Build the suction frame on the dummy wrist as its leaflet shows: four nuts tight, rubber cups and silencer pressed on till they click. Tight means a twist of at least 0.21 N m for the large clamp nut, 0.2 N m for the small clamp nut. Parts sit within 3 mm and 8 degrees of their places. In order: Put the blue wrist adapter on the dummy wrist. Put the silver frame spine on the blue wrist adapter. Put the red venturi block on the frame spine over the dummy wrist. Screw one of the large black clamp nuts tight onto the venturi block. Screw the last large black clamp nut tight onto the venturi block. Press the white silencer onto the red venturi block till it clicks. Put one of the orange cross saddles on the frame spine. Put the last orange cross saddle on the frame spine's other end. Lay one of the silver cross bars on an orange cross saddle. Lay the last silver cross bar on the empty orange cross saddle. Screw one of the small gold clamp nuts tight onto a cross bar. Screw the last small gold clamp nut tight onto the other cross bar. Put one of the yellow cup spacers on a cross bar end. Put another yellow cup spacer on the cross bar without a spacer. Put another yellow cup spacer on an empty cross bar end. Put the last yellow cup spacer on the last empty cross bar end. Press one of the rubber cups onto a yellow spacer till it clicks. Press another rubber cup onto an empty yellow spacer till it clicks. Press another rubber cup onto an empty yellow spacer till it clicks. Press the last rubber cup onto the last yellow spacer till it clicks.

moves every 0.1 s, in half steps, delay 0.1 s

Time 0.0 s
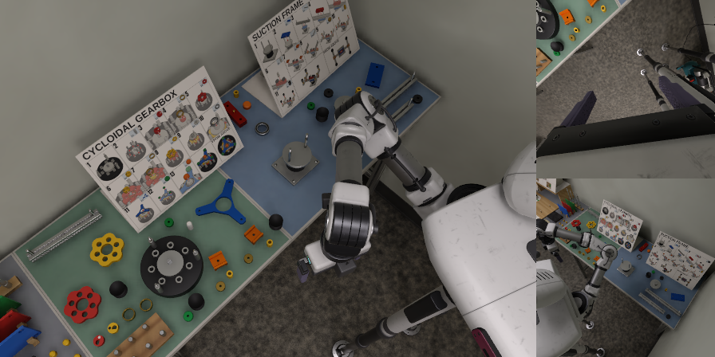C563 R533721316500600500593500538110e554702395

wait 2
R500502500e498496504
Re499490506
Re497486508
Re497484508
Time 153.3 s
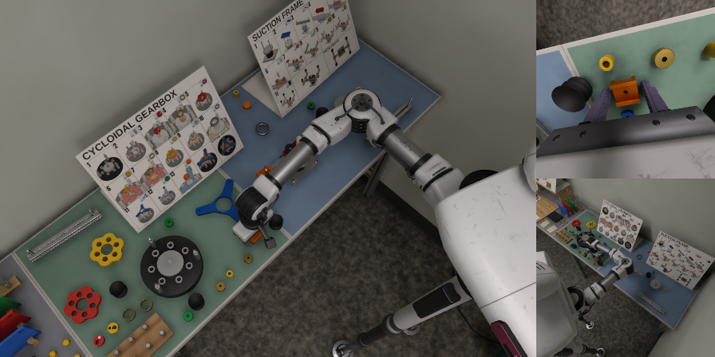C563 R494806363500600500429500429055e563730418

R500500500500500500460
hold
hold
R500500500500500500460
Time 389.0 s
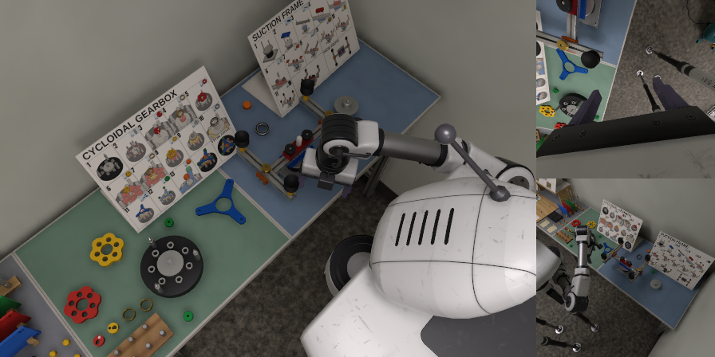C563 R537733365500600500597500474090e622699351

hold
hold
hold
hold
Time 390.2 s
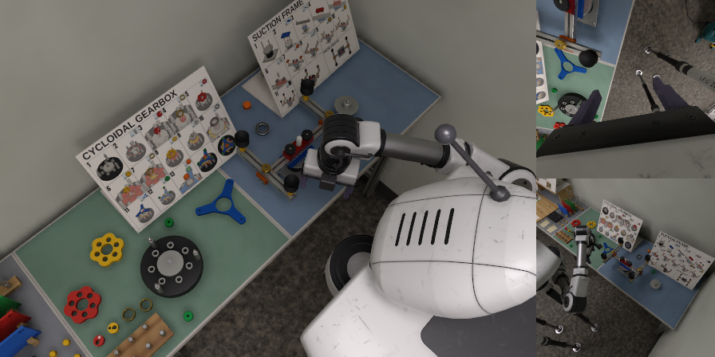C563 R537733365500600499597500474090e622699352

done
